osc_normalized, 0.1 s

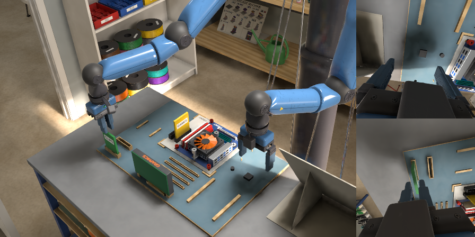R 659 -378 137, 0 0 -100, -100 -1 0, 18. L 428 101 113, 0 0 -100, 0 -100 0, 94. Base. Camera 1231 686 1088, -51 -59 -63, -71 70 -9

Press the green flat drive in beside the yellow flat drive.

[0.000, 0.000, 0.000, 0.000, 0.000, 0.000, 0.62, 0.000, 0.000, 0.000, 0.000, 0.000, 0.000, -1.00, 0.000, 0.000, 0.000]
